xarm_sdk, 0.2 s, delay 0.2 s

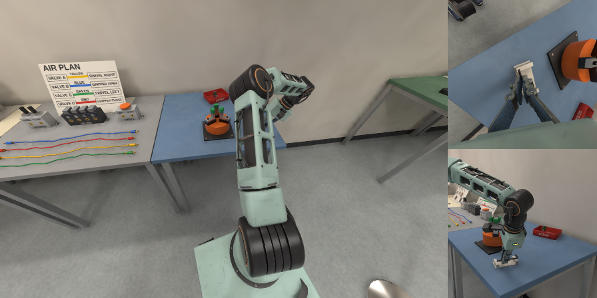R 521 -279 862, 22 44 -87, 38 78 49, 4. Base. Camera -5 109 1390, 64 -22 -74, -33 -94 0
arm.set_servo_cartesian([520.8, -278.6, 861.9, 150.7, 0.4, 153.9])
arm.set_gripper_position(22)
base.move(0.0, 0.0, 0.0)

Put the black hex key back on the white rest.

arm.set_servo_cartesian([521.6, -273.2, 855.5, 149.8, 0.8, 154.4])
arm.set_gripper_position(0)
